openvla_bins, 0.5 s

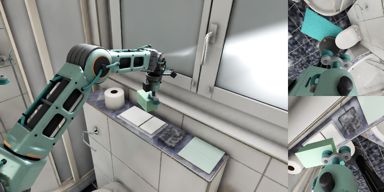R 42 19 906, 0 85 53, 46 47 -76, 0. L -523 -47 713, -1 85 52, 100 -1 4, 40. Camera 668, 1 -85 -52

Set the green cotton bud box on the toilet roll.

50 95 171 130 184 162 0 128 128 128 128 128 128 255
